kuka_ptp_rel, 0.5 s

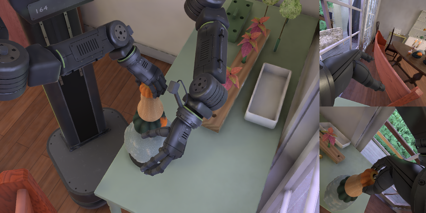R joints 91 7 -111 116 -139 65 -90, 388 113 374, 0 1 -100, 81 58 0, 52, tips 13 6 105, 18 70 105, 3 70 105, -11 64 102, -23 66 92. L joints 69 26 -76 69 120 -43 7, 590 -28 437, -42 -69 -59, -86 51 2, 76, tips 13 4 104, 20 -84 106, 6 -86 105, -9 -34 56, -18 -33 51. Torso joints 919. Base. Camera 934 -221 1179, -48 32 -82, 55 83 0

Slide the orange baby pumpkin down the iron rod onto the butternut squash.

R: PTP_REL {A1 0.34, A2 0.12, A3 0.25, A4 0.16, A5 0.44, A6 0.04, A7 -0.17}
R: GRIP(63.2)
R: SET_thumb({thumb_x 0.0, thumb_y -11.5, thumb_z 0.1})
R: SET_index({index_x -0.1, index_y 9.8, index_z 0.1})
R: SET_middle({middle_x 0.1, middle_y 9.5, middle_z 0.3})
R: SET_ring({ring_x -0.4, ring_y 10.1, ring_z -0.3})
R: SET_little({little_x -0.2, little_y 9.0, little_z 0.0})
L: PTP_REL {A1 4.58, A2 11.78, A3 -7.45, A4 8.24, A5 -8.46, A6 1.65, A7 16.75}
L: GRIP(56.4)
L: SET_thumb({thumb_x 0.1, thumb_y -3.4, thumb_z -0.3})
L: SET_index({index_x -0.2, index_y 3.9, index_z -0.6})
L: SET_middle({middle_x -0.1, middle_y 5.8, middle_z 0.0})
